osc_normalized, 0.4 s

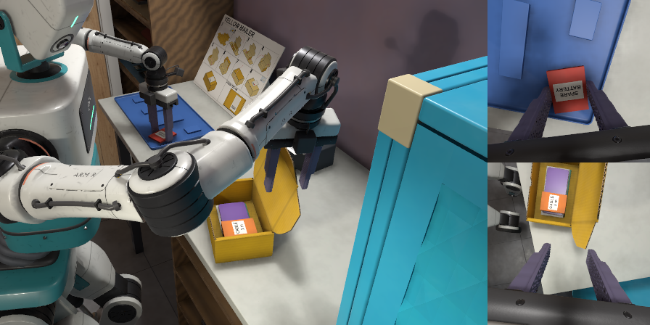R 515 -183 257, -3 21 -98, 100 0 -3, 60. L 287 445 22, 1 0 -100, 64 -77 0, 57. Base. Camera 285 -853 780, 17 81 -56, 98 -19 2

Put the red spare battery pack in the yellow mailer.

[0.000, 0.000, 0.000, 0.000, 0.000, 0.000, 0.06, 0.012, -0.022, 0.253, 0.001, 0.001, -0.007, 0.27, 0.000, 0.000, 0.000]
